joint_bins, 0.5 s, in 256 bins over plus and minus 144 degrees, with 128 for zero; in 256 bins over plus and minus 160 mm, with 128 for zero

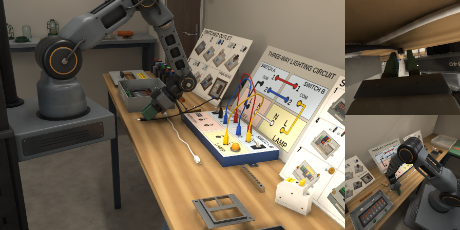R joints 4 51 104 21 70 13, 379 44 28, -63 38 -67, -52 -85 1, 23. Torso joints 564. Base. Camera -266 -1045 492, 54 77 -35, 82 -57 1

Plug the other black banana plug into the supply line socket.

128 129 128 128 127 128 1 128 128 128 128
